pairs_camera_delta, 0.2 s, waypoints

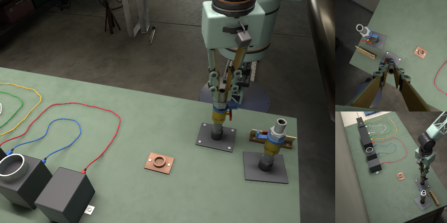R 152 -56 714, 6 70 71, -100 7 1, 22. Base. Camera 680, -6 -70 -71

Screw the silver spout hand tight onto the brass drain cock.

position x=+0 y=+0 z=+0 rotation rx=+0.7 ry=+8.1 rz=+8.2 grip=+10 | base forward=+0 left=+0 turn_left=+0.0
